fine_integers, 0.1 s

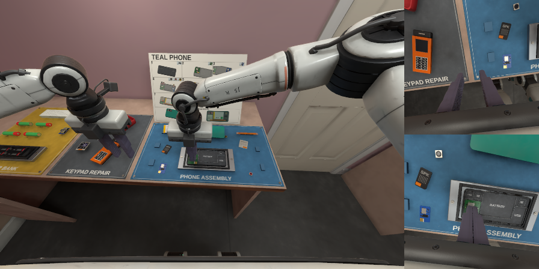R 427 36 34, 0 0 -100, -5 -100 0, 0. L 403 261 96, 0 0 -100, -5 -100 0, 36. Base. Head 0 48. Camera 149 0 472, 67 0 -74, 0 -100 0
42718,3606,3413,-31389,788,-34,0,40327,26150,9578,-31359,779,37,3560,0,0,0,11,8380

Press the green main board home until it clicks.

42739,3594,3425,-31388,788,-30,0,40324,26151,9600,-31359,779,36,3561,-8,3,3,20,8379
